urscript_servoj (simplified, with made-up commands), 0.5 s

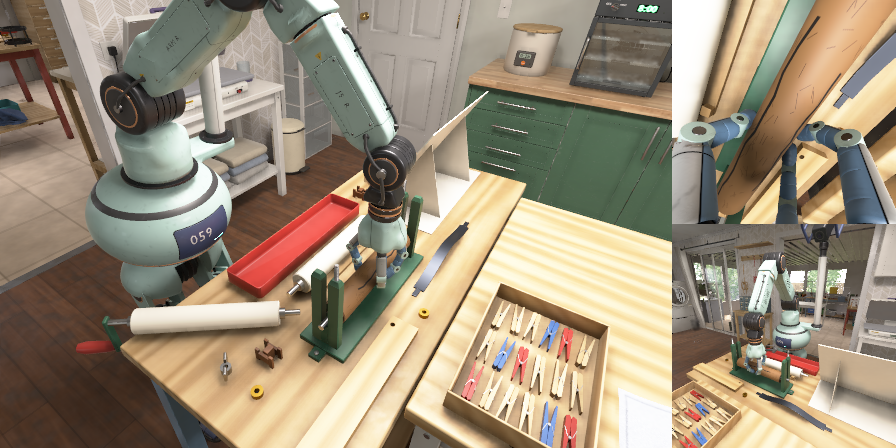R joints -10 42 98 -1 36 11, 513 92 66, 0 0 -100, 100 0 0, 39, tips 0 -43 147, 13 15 142, -13 15 142. Torso joints 315. Base. Camera 754 -429 598, -45 68 -58, 83 56 2
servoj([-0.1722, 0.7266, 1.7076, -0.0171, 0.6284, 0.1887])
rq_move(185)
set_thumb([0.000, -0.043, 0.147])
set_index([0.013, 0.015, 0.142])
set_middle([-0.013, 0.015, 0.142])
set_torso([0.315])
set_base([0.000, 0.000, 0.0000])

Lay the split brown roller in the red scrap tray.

servoj([-0.1720, 0.6917, 1.7125, -0.0154, 0.6609, 0.1868])
rq_move(212)
set_thumb([0.000, -0.018, 0.140])
set_index([0.003, 0.001, 0.135])
set_middle([-0.003, 0.001, 0.135])
set_base([0.000, 0.000, -0.0002])
